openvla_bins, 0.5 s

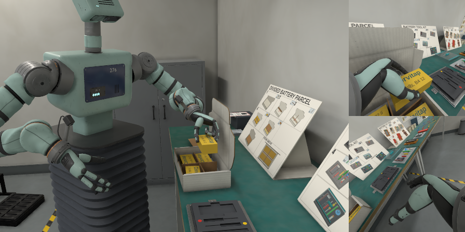R -187 152 760, 77 32 55, 32 56 -77, 81, tips 13 -10 103, 18 89 104, 3 90 105. L 111 79 945, -6 84 -54, -99 1 12, 32, tips 12 -7 105, 12 -66 105, 6 -38 53. Base. Camera 463, -4 -97 -25

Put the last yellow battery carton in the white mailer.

128 128 128 128 128 128 255 128 128 128 128 128 128 128 128 128 140 161 137 128 133 130 53 128 128 128 128 128 128 128 128 128 128 128 128
